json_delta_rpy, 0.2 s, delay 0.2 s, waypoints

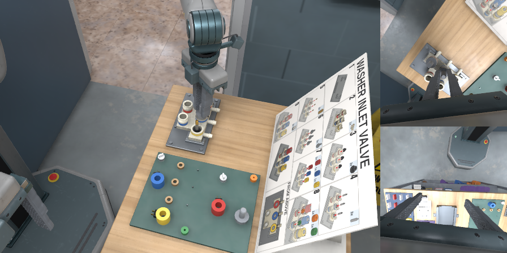R 475 -277 238, 0 0 -100, 0 100 0, 128. L 577 262 65, 0 0 -100, 81 -58 0, 22. Camera 777 -346 776, -23 59 -78, 93 36 0

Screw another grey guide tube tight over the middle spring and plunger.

{"right": {"position": {"x": -0.2, "y": -0.2, "z": 0.1}}, "left": {"position": {"x": 0.4, "y": -0.7, "z": 0.7}, "rotation": {"roll": 0.0, "pitch": 0.0, "yaw": -30.1}, "grip": 0.00}}
